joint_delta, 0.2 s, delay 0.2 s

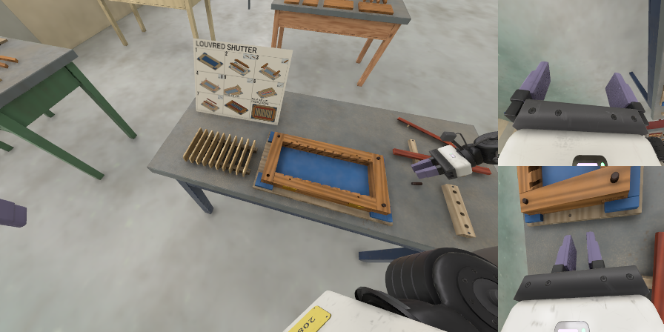R joints 82 121 -109 80 -37 82 -99, 122 -694 71, 34 61 -71, 72 -66 -23, 21. L joints 117 56 -103 102 107 -97 45, 500 323 290, 0 0 -100, 0 -100 0, 94. Torso joints 308. Base. Head -33 60. Camera 216 -36 588, 42 -27 -87, -55 -84 0

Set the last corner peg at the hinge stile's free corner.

R609446369258568669280500 B500500500
